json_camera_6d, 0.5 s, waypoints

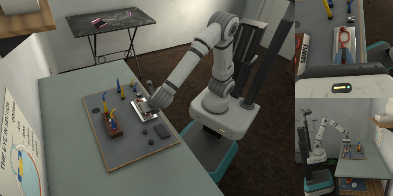R -7 53 974, -30 25 92, 86 -34 37, 12. Base. Camera 741, 0 -74 -67
{"arm": {"position": [-0.007, 0.053, 0.974], "rotation": [-0.407, -0.906, 0.118, 0.864, -0.339, 0.373], "gripper": 0.012}, "base": [0.000, 0.000, 0.000]}

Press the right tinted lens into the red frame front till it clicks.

{"arm": {"position": [-0.012, 0.046, 0.970], "rotation": [-0.425, -0.898, 0.113, 0.851, -0.353, 0.389], "gripper": 0.012}, "base": [0.000, 0.000, 0.000]}
